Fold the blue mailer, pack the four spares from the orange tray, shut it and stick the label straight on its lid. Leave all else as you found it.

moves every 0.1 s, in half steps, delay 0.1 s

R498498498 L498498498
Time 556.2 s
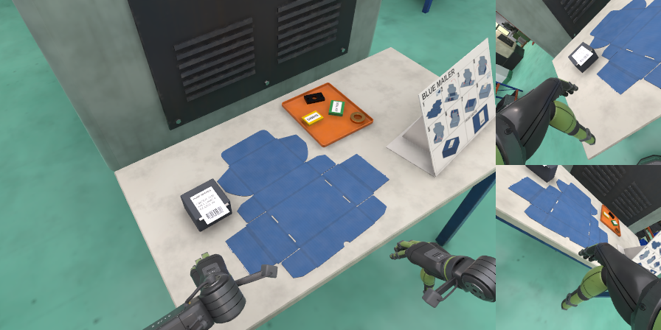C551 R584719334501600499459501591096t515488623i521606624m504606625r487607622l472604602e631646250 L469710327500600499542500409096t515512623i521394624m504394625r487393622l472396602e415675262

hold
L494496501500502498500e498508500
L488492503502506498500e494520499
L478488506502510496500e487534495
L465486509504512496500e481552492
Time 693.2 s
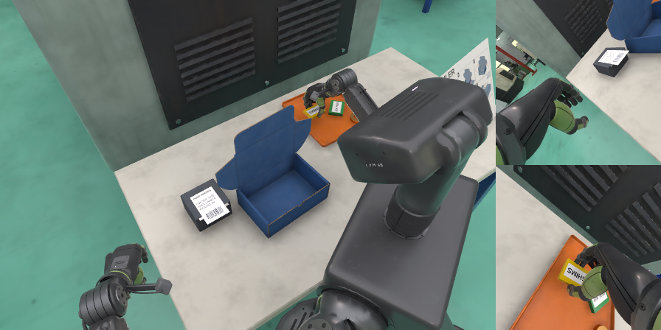C551 R546732499500600501447500585045t515516624i523576625m506576625r490540559l479540554e597708418 L422704334497599517515517403032t515477624i521430625m504430625r488429622l473427609e456672234

R521464400498482500500
R520470396498476500500r500501499l500501498
R518474398498474498500
R518476396498474498500
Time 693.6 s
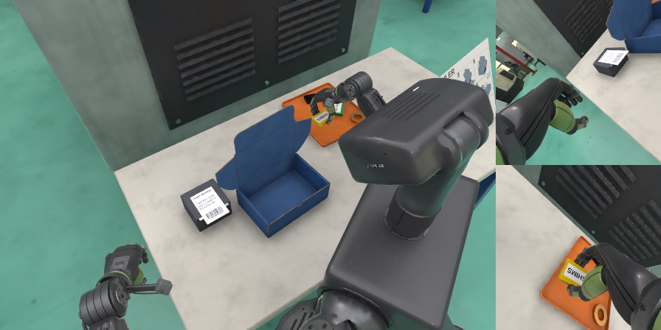C551 R550725482500600501440499580045t515516624i523576625m506576625r490541557l478541552e606711408 L422704334497599517515517403032t515477624i521430625m504430625r488429622l473427609e456672234

R516476396500472500500t502520497r499502499
R514478396500472500500
R504480397498470500500e522508456
R493482402498466500500e515506466
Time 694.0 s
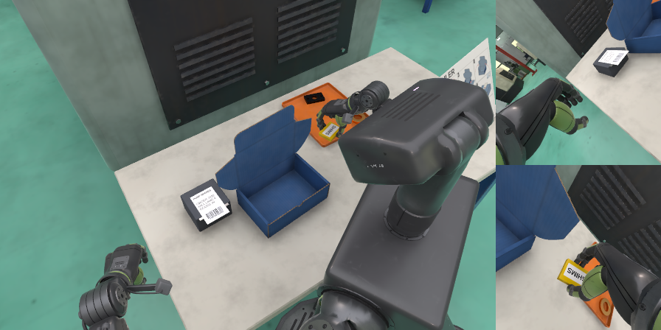C551 R554720457500600501423499564045t515516624i523576625m506576625r490543556l478542551e615713396 L422704334497599517515517403032t515477624i521430625m504430625r488429622l473427609e456672234

R474486414498464500500e508500483
R457492426498462500500e500498502
R444498437498462500500e490498519
R436498444498462500500e483500530
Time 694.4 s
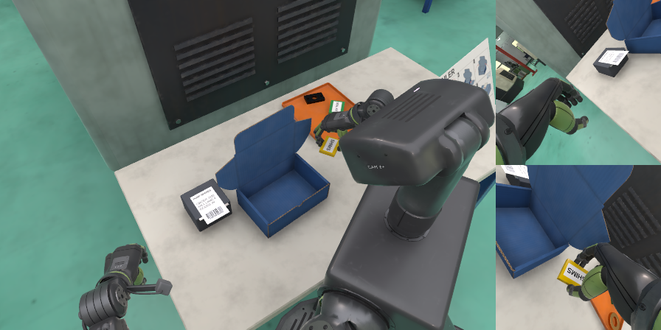C551 R548717439500600501410500543045t515516624i523576625m506576625r490543556l478542551e617713392 L422704334497599517515517403032t515477624i521430625m504430625r488429622l473427609e456672234

R433498446500462500500
R433500448500462500500
R433500448500464500500
R433500448498464502500
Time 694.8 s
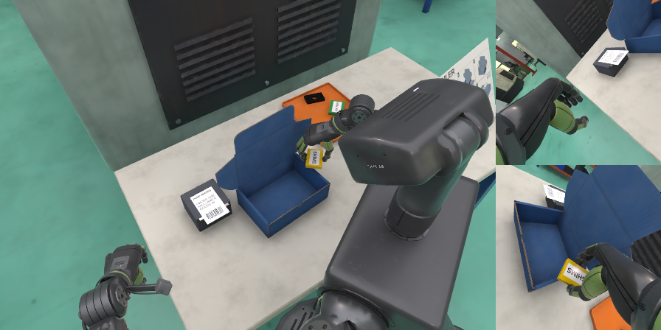C551 R536717428501600501402500519045t515516624i523576625m506576625r490543556l478542551e612713400 L422704334497599517515517403032t515477624i521430625m504430625r488429622l473427609e456672234

R435498448498464502500e449502539
R435498448500462502500e441504536
R433500448500462502500
R433502446500464500500
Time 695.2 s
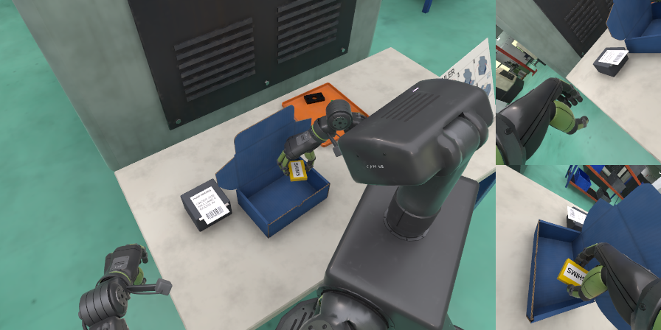C551 R520717416500600501401501488045t515516624i523576625m506576625r490543556l478542551e602713408 L422704334497599517515517403032t515477624i521430625m504430625r488429622l473427609e456672234

R433508446498464500500
R439520452498466502500
R459552468498476502500
R481584486e514522460
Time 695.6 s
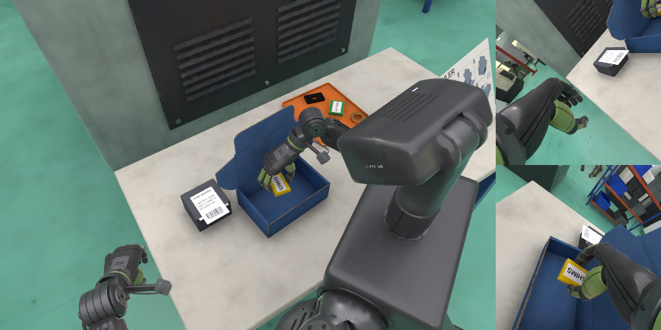C551 R505720405501600500407501462045t515516624i523576625m506576625r490543556l478542551e588713414 L422704334497599517515517403032t515477624i521430625m504430625r488429622l473427609e456672234

R496598496500498502500e534524453
R502594500e532518459
R504570502t500520496m500491498
R502540500
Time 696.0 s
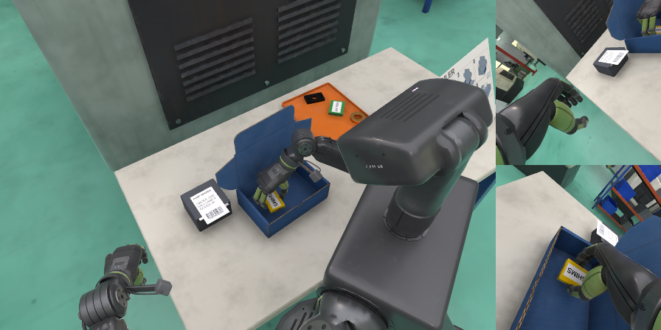C551 R503739403501600500410501457045t515516624i523576625m506576625r490543556l478542551e592717406 L422704334497599517515517403032t515477624i521430625m504430625r488429622l473427609e456672234

R500518500
hold
hold
hold
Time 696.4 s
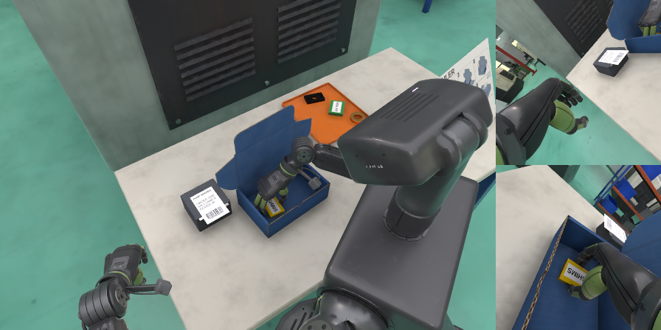C551 R503745403500600500409500458045t514516624i523576625m507576625r490543556l478542551e593718404 L422704334497599517515517403032t515477624i521430625m504430625r488429622l473427609e456672234

Rt501510499i500495500m500495499
Rt501500500i500499500m500499500
Rt500498500i500502500m500502500
Rt500496500i500504500m500504500
Rt500491500i500511500m500511500r500499502l500499501
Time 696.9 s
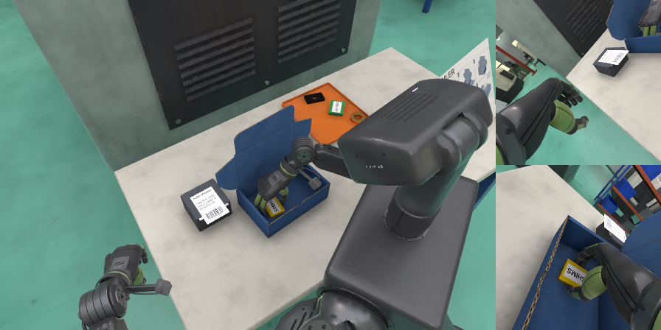C551 R503745403500600500409500458048t515514625i524577626m507577626r490543556l478542551e593718404 L422704334497599517515517403032t515477624i521430625m504430625r488429622l473427609e456672234

Rt500479499i500520499m500521499r501497503l501498505
Rt500483500i500518500r500499505l500499504
Rt500490500m500511500r500499503l501498504
Rt500499500i500503500r500501505l501499504
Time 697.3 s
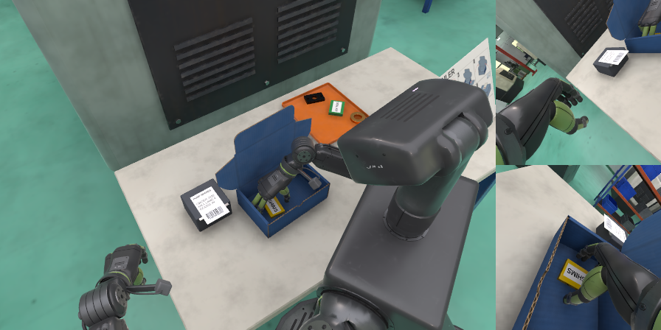C551 R503745403500600500409500458088t515495624i524598626m507597625r490541560l478540555e593718404 L422704334497599517515517403032t515477624i521430625m504430625r488429622l473427609e456672234

Rr500499505l501499504
R502474500r500499505
R504430500r500500502
R504398500r500500501l500500501
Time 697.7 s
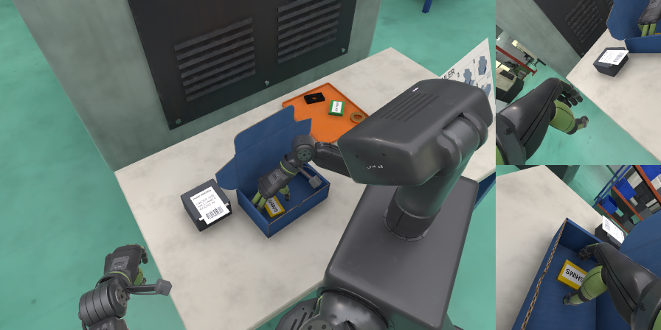C551 R503741403500600500409500458088t515495624i524598625m507599626r490540565l479539559e593718405 L422704334497599517515517403032t515477624i521430625m504430625r488429622l473427609e456672234

R508390503500502500500e463484538
R524412516500512500500
R550444535498526500500
R569472548498534500500
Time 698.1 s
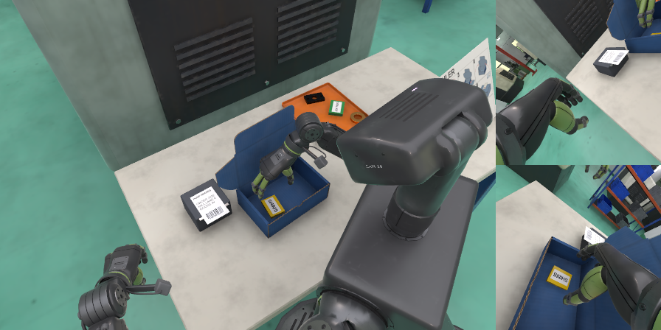C551 R506721406500600501407500464088t515495624i524598625m507599626r490540566l479539560e588714412 L422705334497599517515517403032t515477624i521430625m504430625r488429622l473427609e456672234

R573488553500538500500e570494479
R574494555500540498500e567498467
R571496553500538498500e561498462
R569496554500538500500
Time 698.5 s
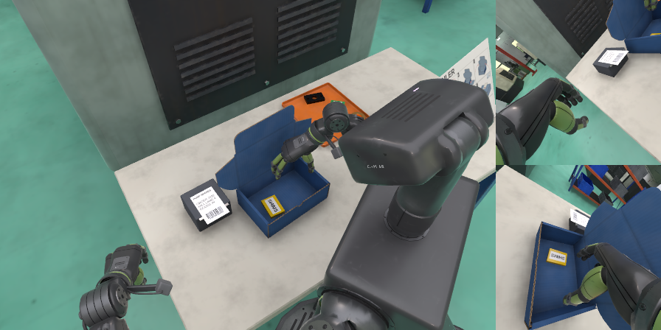C551 R521718417500600500400500491088t515495624i524598625m507599626r490540566l479539560e603713408 L422704334497599517515517403032t515477624i521430625m504430625r488429622l473427609e456672234

R571496553500540500500
R571496553500540498500
R571496553500538498500
R572498555500538500500
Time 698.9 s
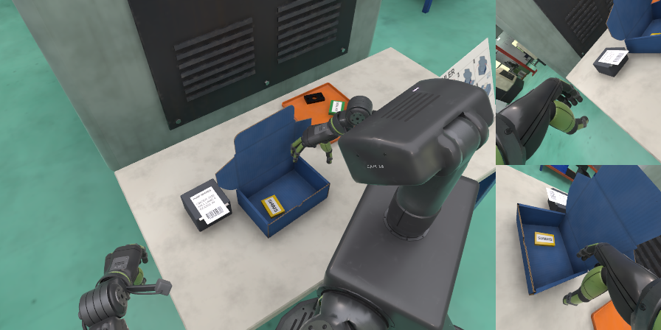C551 R536717428500600500402500520088t515495624i524598625m507599626r490540566l479539560e614712399 L422704334497599517515517403032t515477624i521430625m504430625r488429622l473427609e456672234

R569498554500538500500
R561498554500538498500e508504475
R554500557500540498500e501506486
R540502558502540500500e496506496
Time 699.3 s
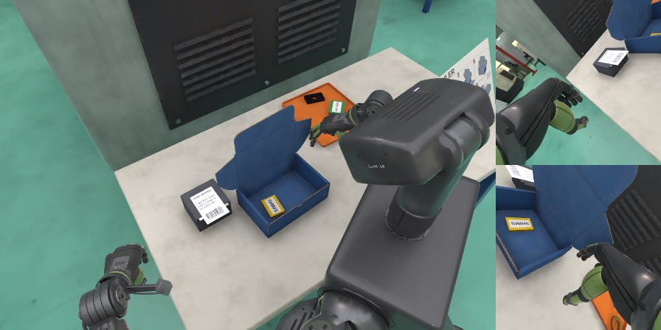C551 R550717440500600500412500547088t515495624i524598625m507599626r490540566l479539560e618712392 L422704334497599517515517403032t515477624i521430625m504430625r488429622l473427609e456672234

R530504557502538500500e492504505
R522506558500538500500e485504511
R516508559500538498500
R508510560500538498500
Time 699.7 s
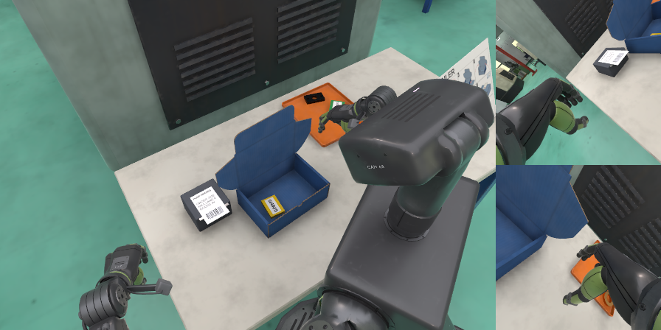C551 R556718453499600500429500570088t515495624i524598625m507599626r490540566l479539560e617713392 L422704334497599517515517403032t515477624i521430625m504430625r488429622l473427609e456672234

R504510560500540500500
R502510560502538500500
R504508560502538500500
R504510560500538500500
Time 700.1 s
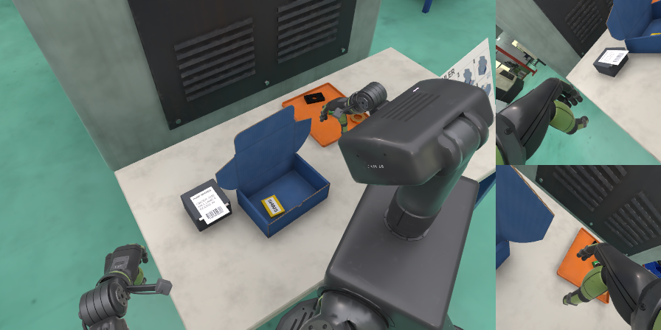C551 R557721466500600500452500588088t515495624i524598625m507599626r490540566l479539560e611714398 L422704334497599517515517403032t515477624i521430625m504430625r488429622l473427609e456672234

R504510560500538500500
R504510560502538500500
R504510560502540500500
R502510558502540500500
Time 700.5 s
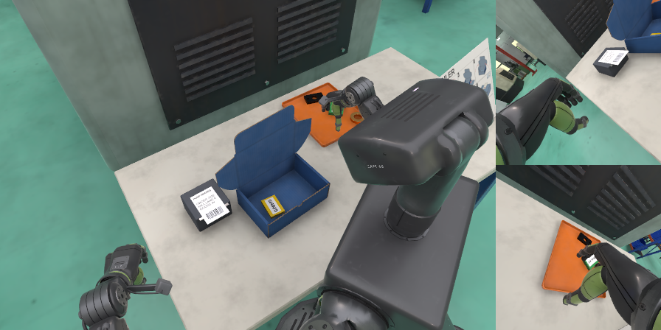C551 R558724479500600500479500598088t515495624i524598625m507599626r490540566l479539560e605714404 L422704334497599517515517403032t515477624i521430625m504430625r488429622l473427609e456672234

R502508558500538500500
R506510562500538500500
R508512566502538500500
R517520573502536500500
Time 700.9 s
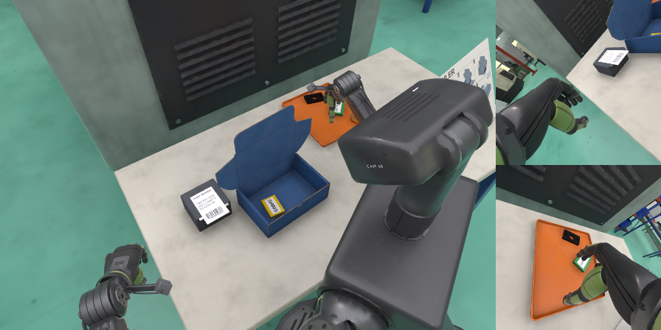C551 R558726491500600499504501600088t515495624i524598625m507599626r490540566l479539560e596713412 L422704334497599517515517403032t515477624i521430625m504430625r488429622l473427609e456672234

R530530582502530500500
R542538584502520500500
R554544583
R548534562
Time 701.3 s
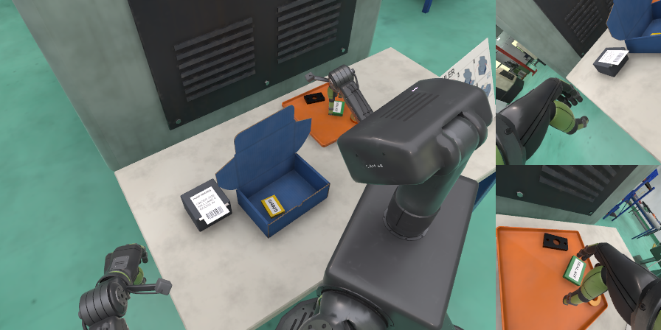C551 R565734510500600500527500596088t515495624i524598625m507599626r490540566l479539560e590709419 L422704334497599517515517403032t515477624i521430625m504430625r488429622l473427609e456672234

R525514528
hold
hold
R500498496
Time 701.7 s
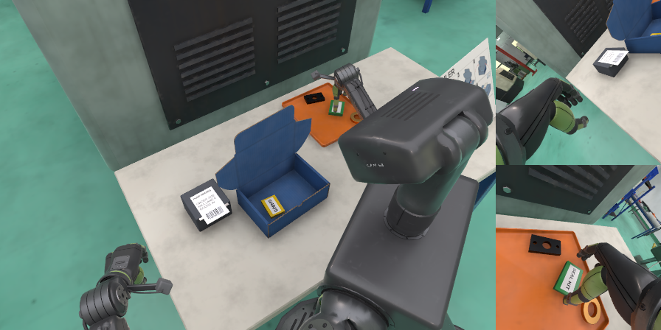C551 R570737516500600500526500596088t515495624i524598625m507599626r490540566l479539560e590706423 L422704334497599517515517403032t515477624i521430625m504430625r488429622l473427609e456672234

R502512498
R504534500
R504542500
R502534500
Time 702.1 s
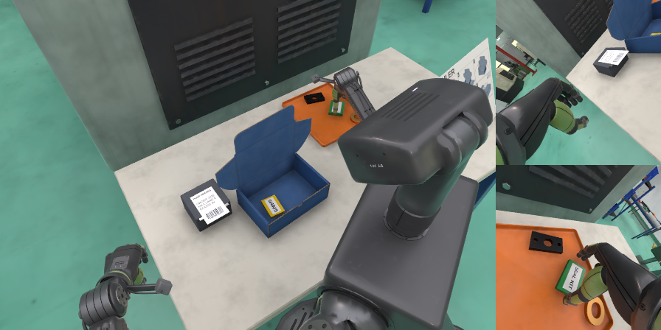C551 R570742516500600500526500596088t515495624i524598625m507599626r490540566l479539560e590706422 L422704334497599517515517403032t515477624i521430625m504430625r488429622l473427609e456672234

R502520498
hold
hold
Rm499499500
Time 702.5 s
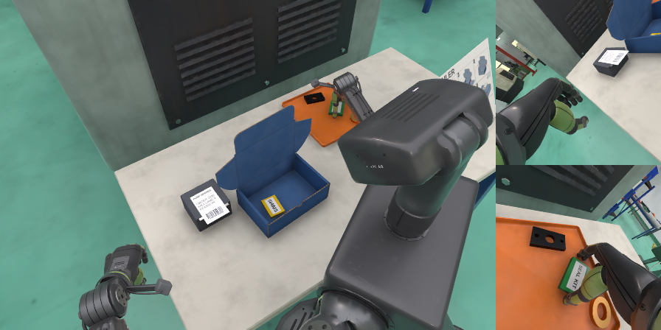C551 R570745517500600501526499596088t515495624i524598625m507599625r490540566l479539560e589707421 L422704334497599517515517403032t515477624i521430625m504430625r488429622l473427609e456672234

hold
R502502498t500505500i500495500m499495500
R502496498m500495500
R502494498i500496500
Rt500505500i500496500m500495500
Rt500505500i500496500m500495500
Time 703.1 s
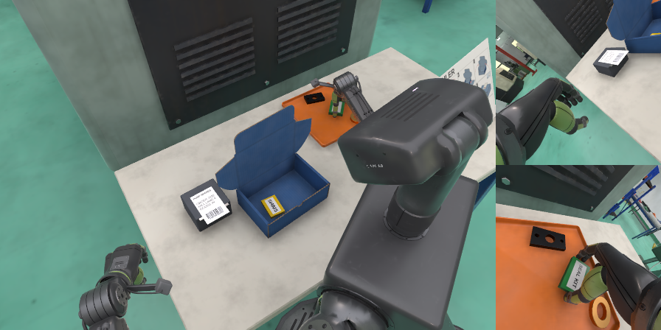C551 R570745517500600500526499596079t515500624i524593626m506594625r490540566l479539560e589707421 L422704334497599517515517403032t515477624i521430625m504430625r488429622l473427609e456672234

Rt500505500i500496500m500495500
Rt501500500i500501500m500495500
Rt500501500i500499500m500499500
Rt500509500i500496500m500497500r500500499l500501499
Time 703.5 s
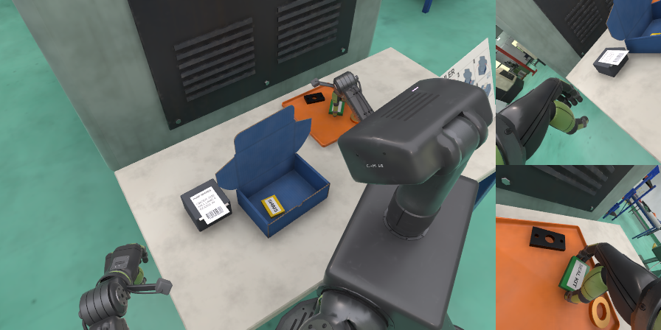C551 R570745517500600500526500596073t515503624i524591625m506590625r490540566l479539560e589707421 L422704334497599517515517403032t515477624i521430625m504430625r488429622l473427609e456672234

Rt500518500i499492500m500494499r500500497l501500497
Rt501521499i499491500m500491499
Ri499491500r500500497l501501497
Rt501520499i500489500m500489499r500500497l501500497
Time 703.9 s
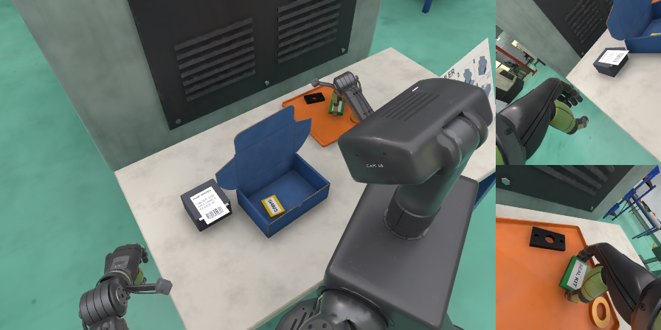C551 R570745517500600500526500596070t515505624i524590625m506590625r490540564l479539557e589707421 L422704334497599517515517403032t515477624i521430625m504430625r488429622l473427609e456672234

Rl500500498
R500496498r500500497l500500498
hold
Rr500501497l500501498
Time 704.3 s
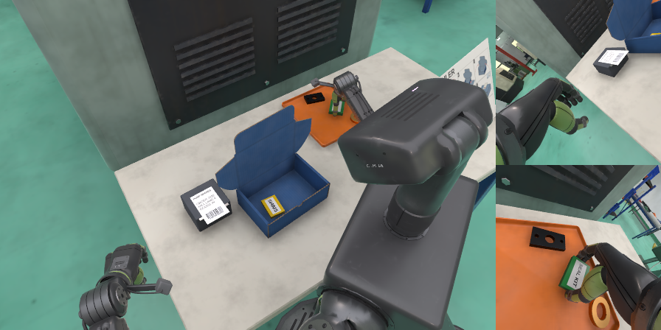C551 R570745517500600500526500596069t515505624i524589625m507589625r490540560l479539554e589707421 L422704334497599517515517403032t515477624i521430625m504430625r488429622l473427609e456672234

hold
hold
R500466496r499501498l500501499
R497436492
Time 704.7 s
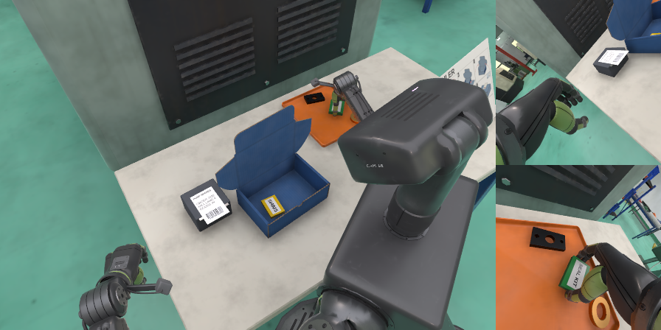C551 R570745516500600500526500596069t515505624i524589625m507589625r490541558l479540552e589707421 L422704334497599517515517403032t515477624i521430625m504430625r488429622l473427609e456672234

R486432475
R472446455
R459458432498494500500r500502499l500501499e508518477
R454462416498488500500e513522469
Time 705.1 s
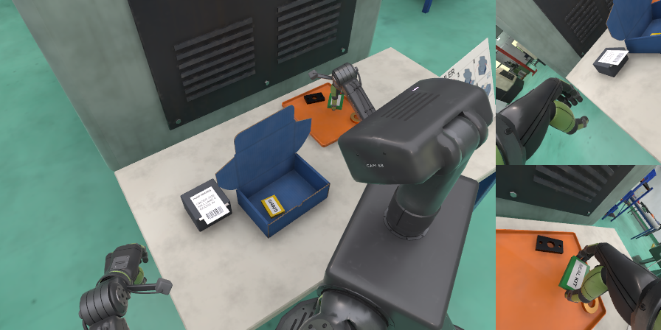C551 R567733512500600501526499596069t515505624i524589625m507589625r490542556l478541552e590707421 L422704334497599517515517403032t515477624i521430625m504430625r488429622l473427609e456672234

R463470411498476500500
R476476414500466500500
R487482423500462500500
R495484432498462500500
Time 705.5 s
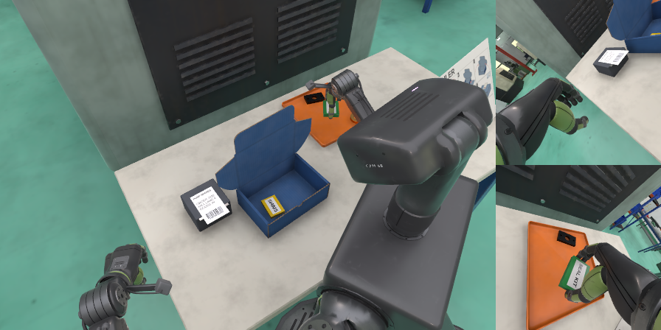C551 R559726492500600501507499600069t515505624i524589625m507589625r490543556l478542551e595712413 L422704334497599517515517403032t515477624i521430625m504430625r488429622l473427609e456672234

R498486436498462500500
R498488436498460500500
R498488436498460500500
R498486438500462500500
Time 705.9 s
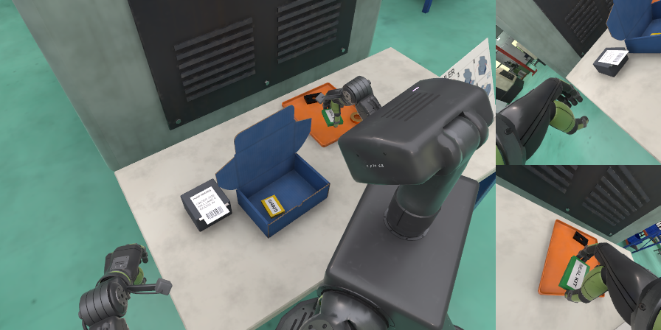C551 R558723479500600500479500598069t515505624i524589625m507589625r490543556l478542551e603714405 L422704334497599517515517403032t515477624i521430625m504430625r488429622l473427609e456672234

R498486438500462500500
R498486438500462500500
R500488438498462500500
R498488440498462500500
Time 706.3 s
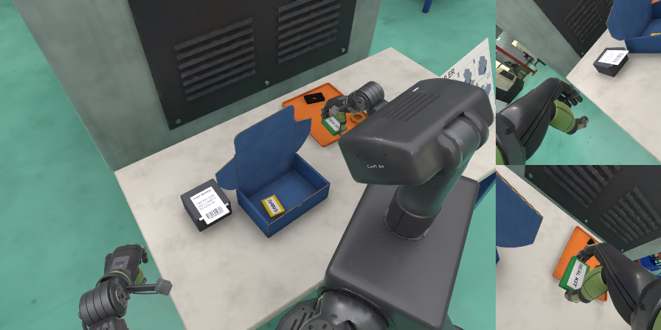C551 R557721466500600501452499588069t515505624i524589625m507589625r490543556l478542551e610714398 L422704334497599517515517403032t515477624i521430625m504430625r488429622l473427609e456672234

R496486440500462500500
R496486440500462500500
R494488442498462500500
R489490445498462500500
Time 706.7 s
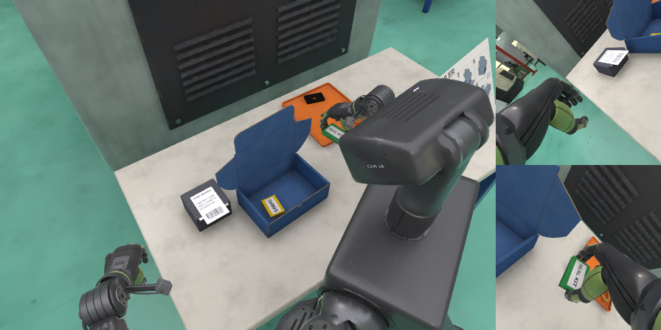C551 R556718453500600501429500570069t515505624i524589625m507589625r490543556l478542551e615713393 L422704334497599517515517403032t515477624i521430625m504430625r488429622l473427609e456672234

R483492449500462500500
R477494452500462500500
R474496456500462500500
R468496461498462500500
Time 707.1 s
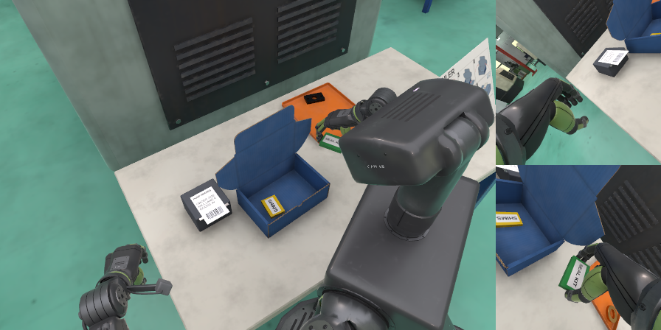C551 R553717443500600501414500551069t515505624i524589625m507589625r490543556l478542551e619712392 L422704334497599517515517403032t515477624i521430625m504430625r488429622l473427609e456672234

R464498461498462500500
R462498463500462500500
R461500466500462502500
R459500466500462502500
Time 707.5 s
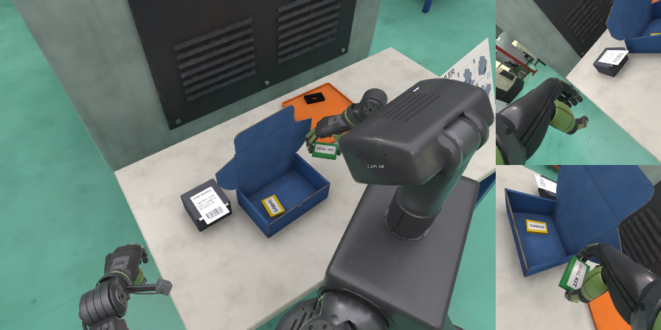C551 R545717435501600500403501524069t515505624i524589625m507589625r490543556l478542551e619710396 L422704334497599517515517403032t515477624i521430625m504430625r488429622l473427609e456672234

R459500466500462500500
R459498466500462500500
R459498468498462500500
R459500466498462500500e469496537
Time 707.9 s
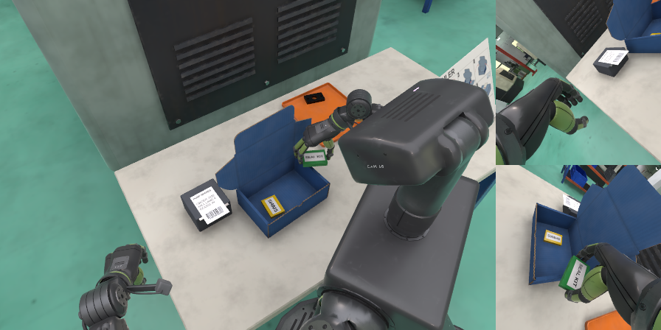C551 R536717428500600501400501496069t515505624i524589625m507589625r490543556l478542551e616708403 L422704334497599517515517403032t515477624i521430625m504430625r488429622l473427609e456672234

R459500466500462502500
R459500466500462502500
R459506466500462500500
R461520468500464500500
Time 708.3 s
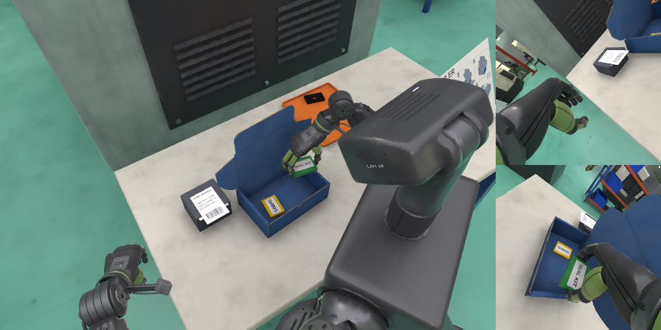C551 R526718420501600500407501464069t515505624i524589625m507589625r490543556l478542551e609707412 L422704334497599517515517403032t515477624i521430625m504430625r488429622l473427609e456672234

R472550477500474502500
R485580487500486502500
R495596494e512528455
R502596498
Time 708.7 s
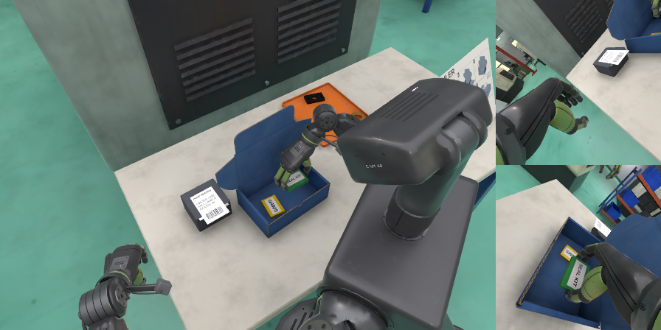C551 R520731416501600500414501449069t515505624i524589625m507589625r490543556l478542551e605708413 L422704334497599517515517403032t515477624i521430625m504430625r488429622l473427609e456672234

R502570500500500502500
R502542500
R502518500
hold
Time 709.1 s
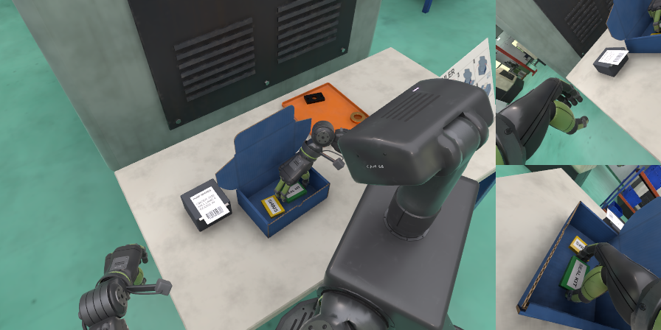C551 R520745416500600500414500449069t515505624i524589625m507589625r490543556l478542551e607712406 L422704334497599517515517403032t515477624i521430625m504430625r488429622l473427609e456672234

hold
hold
Rt501510500i499495500m500495500
Rt499500500i500499500m500499500
Rt500498500i500502500m500502500
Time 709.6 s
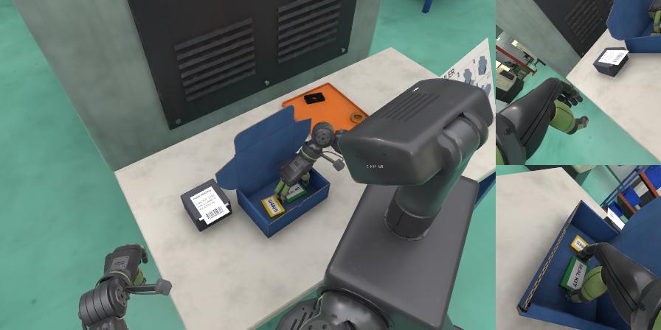C551 R520745415500600500414500449070t515505624i524590625m507590625r490543556l478542551e607712405 L422704334497599517515517403032t515477624i521430625m504430625r488429622l473427609e456672234

Rt500496500i500504500m500504500
Rt500495500i500507500m500507500r500499502l500499501
Rt500495500i500505500r500496504l501497503
Rt500497500i500502500m500502500r500499505l501498506
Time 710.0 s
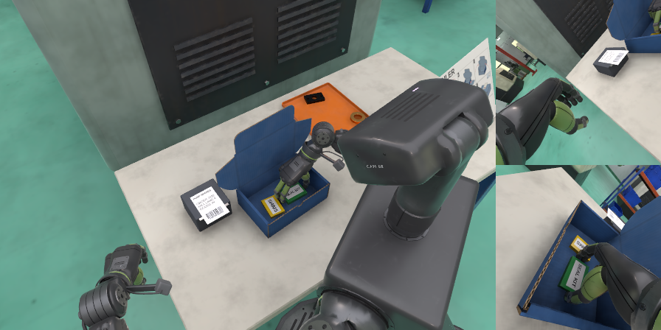C551 R520745415500600500414500449081t515499624i524595625m507595625r490543557l478542551e607712405 L422704334497599517515517403032t515477624i521430625m504430625r488429622l473427609e456672234

Rr500499503l501498505
R500484500t500501500r500501505l500500502
R502460500l500500502
R502436500
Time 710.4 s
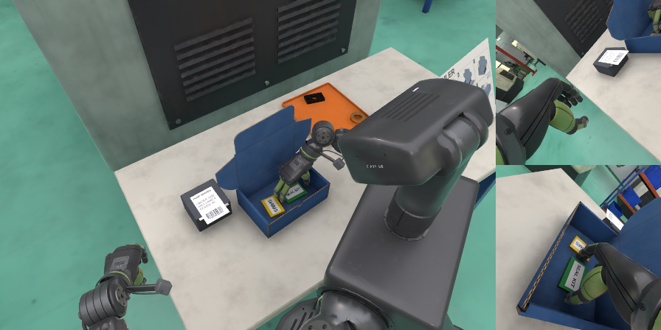C551 R520743415500600500414500449083t515498624i524596625m507596625r490541562l478539556e607712406 L422704334497599517515517403032t515477624i521430625m504430625r488429622l473427609e456672234

R502420500r500500502l501499502e487488529
R502414498l501500502e481486534
R504414498r500499501e480482538
R504432498r500499501
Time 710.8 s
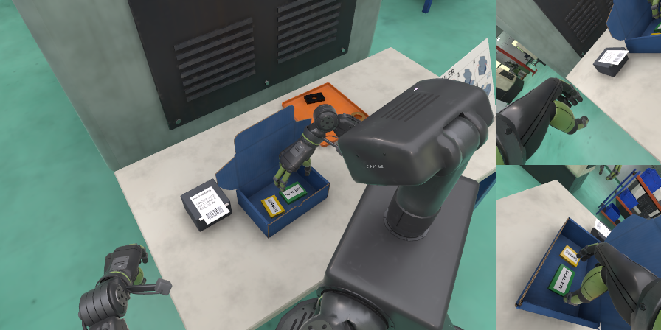C551 R520726415500600501414500449082t515498624i524596625m507596625r490541565l479539559e605709412 L422704334497599517515517403032t515477624i521430625m504430625r488429622l473427609e456672234

R502466500
hold
hold
hold
hold
